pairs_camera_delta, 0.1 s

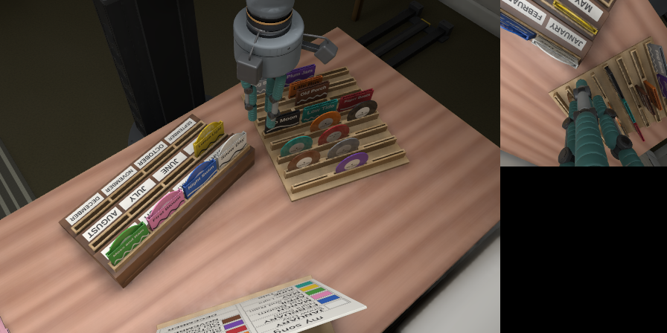R 25 -95 780, -1 54 84, -56 -70 45, 26. Base. Camera 764, 0 -54 -84

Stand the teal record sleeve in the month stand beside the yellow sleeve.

position x=+41 y=-27 z=+26 rotation rx=+0.2 ry=+1.8 rz=+3.0
